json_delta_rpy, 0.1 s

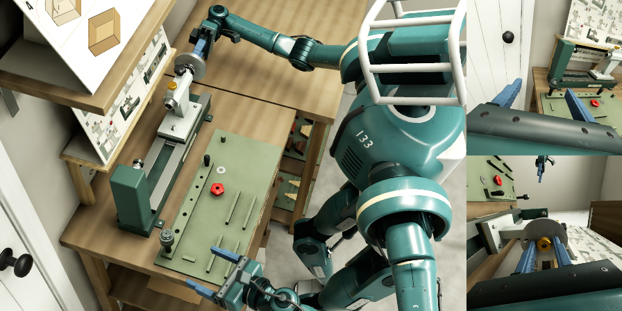R 517 -375 211, 29 96 1, -16 4 99, 34. L 445 257 196, 83 -49 -26, -51 -86 -1, 86. Base. Camera 406 776 1324, -1 -59 -80, -100 -3 4

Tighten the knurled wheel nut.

{"right": {"position": {"x": -0.3, "y": 0.1, "z": -0.9}, "rotation": {"roll": -3.1, "pitch": -10.6, "yaw": 0.2}}}
